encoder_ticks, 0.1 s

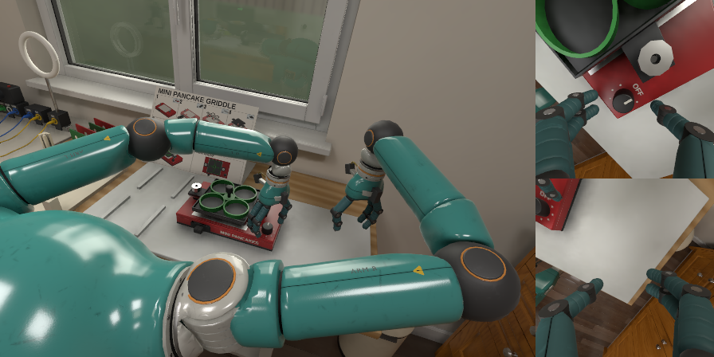R joints 122 107 -82 105 108 -97 82, 438 -432 173, 1 0 -100, 56 -83 0, 59, tips 0 -39 146, 12 38 146, -12 37 147. L joints 138 -2 -92 44 -62 85 34, 450 -226 83, -4 2 -100, 80 -60 -4, 72, tips 0 45 146, 12 -44 147, -12 -44 147. Torso joints 384. Base. Camera -126 -317 636, 81 16 -56, 26 -96 11
3437,3261,1109,3239,3277,944,2978,59,0,-39,146,12,38,146,-12,37,147,3614,2030,996,2549,1345,3021,2440,72,0,45,146,12,-44,147,-12,-44,147,384,0,0,2048

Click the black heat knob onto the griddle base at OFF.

3437,3261,1109,3239,3277,944,2978,60,0,-39,146,12,38,147,-12,37,147,3614,2029,995,2549,1345,3020,2440,74,0,46,145,12,-46,147,-12,-46,147,384,0,0,2048
